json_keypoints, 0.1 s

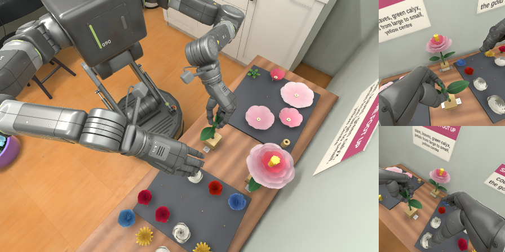R 624 -102 224, -14 31 -94, 91 41 0, 96, tips 15 -12 123, 21 106 124, 4 106 125, -13 107 122, -28 104 102. L 605 49 158, 11 -35 -93, -95 -30 1, 4, tips 16 -33 124, 16 -59 125, 6 -45 63, -10 -43 56, -22 -42 51. Base. Camera 806 -193 747, -38 26 -89, 64 77 -5
{"right": {"points": [641.3, -139.2, 336.5, 571.3, -125.6, 223.9, 676.9, -77.7, 223.8], "thumb": [14.9, -12.1, 123.1], "index": [21.1, 105.7, 124.2], "middle": [3.9, 106.3, 125.3], "ring": [-12.5, 106.7, 121.6], "little": [-28.2, 104.4, 102.2]}, "left": {"points": [592.5, 91.3, 269.6, 593.8, 45.3, 158.1, 616.6, 52.6, 158.0], "thumb": [15.5, -33.1, 124.3], "index": [15.8, -59.0, 125.4], "middle": [6.4, -45.0, 62.8], "ring": [-10.4, -42.6, 56.4], "little": [-21.9, -41.8, 51.2]}, "base": [0.0, 0.0, 0.000]}

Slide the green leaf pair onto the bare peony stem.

{"right": {"points": [641.6, -139.4, 336.4, 571.6, -125.9, 223.8, 677.2, -78.0, 223.6]}, "left": {"points": [591.2, 91.2, 263.5, 594.8, 46.2, 151.8, 614.1, 52.3, 151.8], "thumb": [16.5, -36.7, 123.0], "index": [15.8, -56.0, 124.4], "middle": [6.4, -44.0, 66.8], "ring": [-10.4, -41.6, 59.4], "little": [-21.0, -40.8, 54.2]}, "base": [-0.1, 0.2, 0.000]}
